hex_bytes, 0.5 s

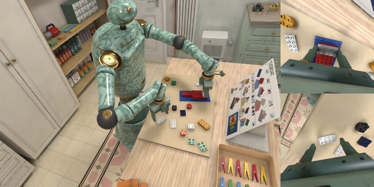R 22 773 625, 1 100 0, 85 -1 53, 80. L 324 784 795, 1 100 -1, -15 -1 -99, 62. Base. Camera 834, -9 68 73, 99 13 0

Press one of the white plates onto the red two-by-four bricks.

8117F595180080080045780480275E800800800859800800800
